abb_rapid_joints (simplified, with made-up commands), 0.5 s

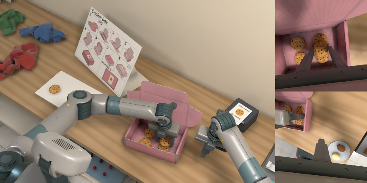R joints 69 51 -60 109 -94 95 -132, 588 -266 168, 6 21 -98, 10 -97 -20, 0. L joints 75 5 -88 78 66 -86 79, 661 -68 35, 17 2 -99, 8 -100 0, 56. Torso joints 768. Base. Camera -335 -474 1581, 58 32 -75, 46 -89 -2
T_ROB_R: MoveAbsJ [68.8,51.4,-60.0,109.0,-94.3,94.7,-131.5], v10, fine, tool0;
T_ROB_R: g_MoveTo 0.0;
T_ROB_L: MoveAbsJ [75.4,4.8,-88.2,78.1,65.9,-85.5,78.8], v10, fine, tool0;
T_ROB_L: g_MoveTo 56.5;
Set_torso [767.9];
Set_base [0.0,0.0,0.0];

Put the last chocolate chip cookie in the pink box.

T_ROB_R: g_MoveTo 0.5;
T_ROB_L: MoveAbsJ [75.2,4.8,-88.4,78.4,65.3,-85.4,79.1], v10, fine, tool0;
T_ROB_L: g_MoveTo 69.5;
Set_base [-0.1,0.1,0.0];
